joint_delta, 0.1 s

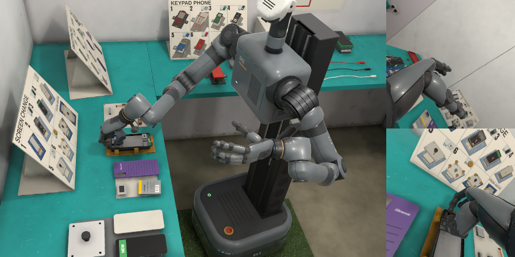R joints 38 16 -38 88 2 -91 66, 646 -86 38, 0 -1 -100, 92 -38 0, 1, tips 17 33 107, 25 56 109, 6 44 65, -13 41 58. L joints -28 25 49 140 -82 44 -123, 392 318 380, 60 -79 10, -80 -60 -1, 96, tips 17 13 122, 29 -106 124, 6 -107 125, -18 -107 121. Torso joints 594. Base. Camera 854 1019 1164, -33 -66 -68, -92 39 7

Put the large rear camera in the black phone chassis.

R497499498499498502502499t501503499i500497498m500500501r500500500 B500500500
